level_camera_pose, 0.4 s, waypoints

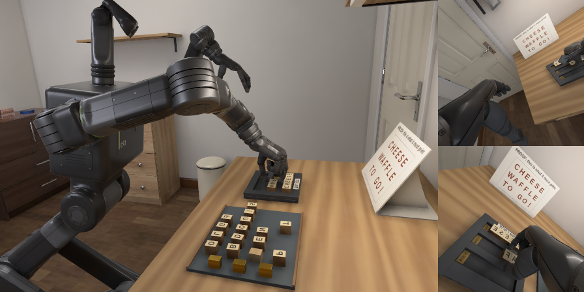R 147 362 863, 0 100 0, 95 0 -31, 16, tips 15 25 124, 16 68 126, 7 43 68, -10 41 60, -22 40 54. L 42 123 1175, 0 100 0, -99 0 14, 96, tips 15 12 123, 21 -106 124, 4 -106 125, -13 -107 122, -28 -104 102. Base. Camera 406, -1 28 96, 100 5 0
R537591466500600500595500469016t500500500i500500500m500500500r500500500l500500500 L510531544500600500401500514096t500500500i500500500m500500500r500500500l500500500 B500500500

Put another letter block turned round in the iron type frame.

R533583460500600500591500458018t500499500i499501500m500500503r500500503l501498506
